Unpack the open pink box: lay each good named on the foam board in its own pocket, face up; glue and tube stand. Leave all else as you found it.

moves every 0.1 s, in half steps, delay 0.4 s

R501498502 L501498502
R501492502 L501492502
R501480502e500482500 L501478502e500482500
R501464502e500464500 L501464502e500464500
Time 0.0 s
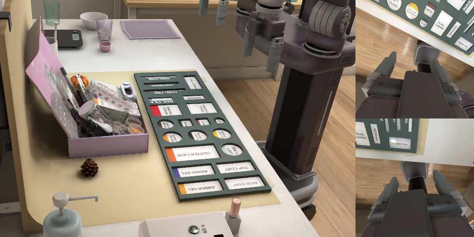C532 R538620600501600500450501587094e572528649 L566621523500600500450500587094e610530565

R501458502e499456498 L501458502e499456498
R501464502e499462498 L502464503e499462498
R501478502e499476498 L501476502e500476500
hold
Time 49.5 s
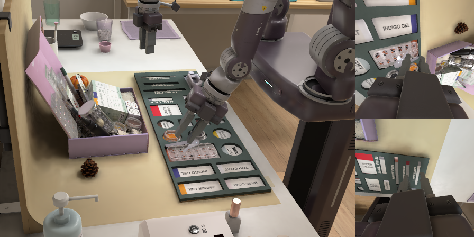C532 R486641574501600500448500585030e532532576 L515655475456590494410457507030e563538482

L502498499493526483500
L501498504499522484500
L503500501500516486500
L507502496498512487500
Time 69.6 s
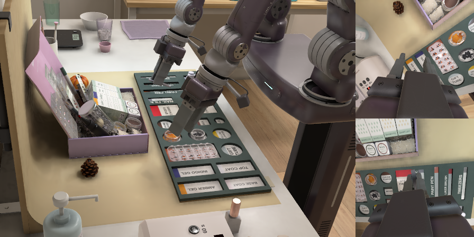C532 R496651539467593484467504594012e539533560 L512639458460591488550533580051e568527476

R504502509504506488500 L509500484504482488500
R504502509506506487500 L509500484507480486497
R504506514509508482500 L513500477513470477500
R507510517512510478500 L517502467518460469500
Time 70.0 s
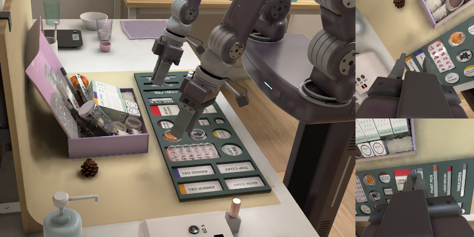C532 R496652540473595487471504595012e538533559 L512639456467594490544525586048e565526474

R506522513509508484500 L518502466518456469497
R503530505 L515500473513462472500
R503534501 L510500486508478483500
R501528502 L504498495
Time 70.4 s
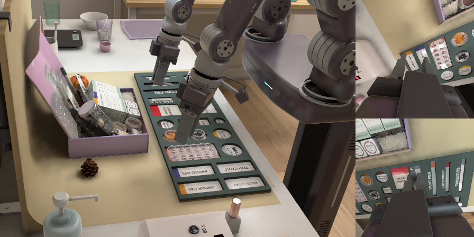C532 R497653542483598493476503597012e536534559 L514640452481598492532514594045e562527471

R501516502 L503498501
hold
hold
hold
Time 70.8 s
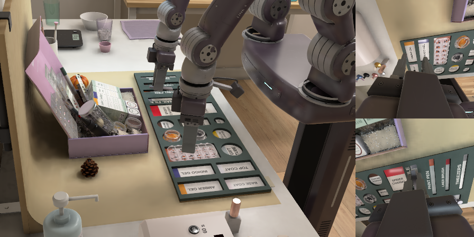C532 R497659543490599497479500598012e531539557 L517640446501600500508500600042e558531466

hold
hold
R501498502
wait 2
R501502502
R504512502499502496500
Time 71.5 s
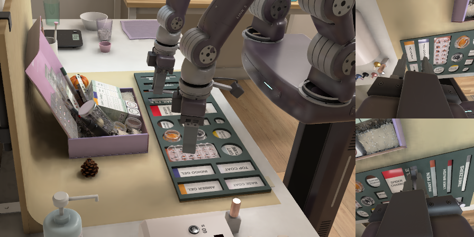C532 R497661543489599497479500598012e530540557 L517640446501600500508500600042e558531466

R505524504500504493500
R504526502
R503522501500502500511
R503512501
hold
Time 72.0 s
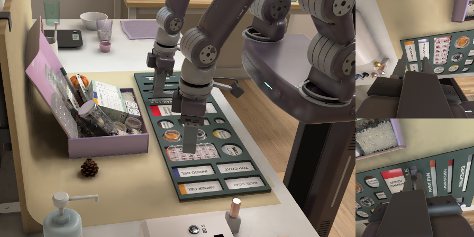C532 R498663544491600497480501598012e529541557 L517640446501600500508500600042e558531466

hold
hold
hold
R501486502
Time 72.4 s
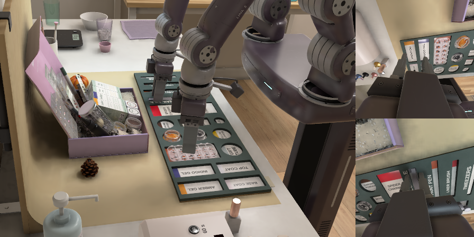C532 R498667544492600498481501598023e526545555 L517640446501600500508500600042e558531466

R497472499498502501509
R473454492488510508500
R442444481478518514516
R412440473468524521500
R394444468462528523516
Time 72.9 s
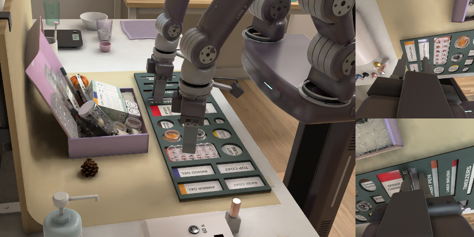C532 R498667544492600498481501598023e526544556 L517640446501600500508500600042e558531466

R388444466457526526500
R390444465457522529506
R387442465462518533500
R390446468466514532500
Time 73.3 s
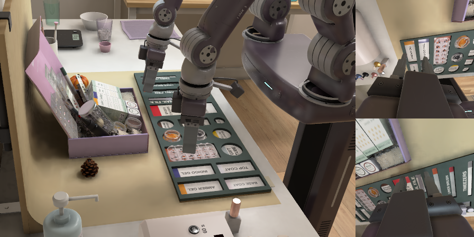C532 R489657541485598488490510599048e530539561 L517640446501600500508500600042e558531466

R411468471477508523500
R438492476486504512500
R468504485
hold
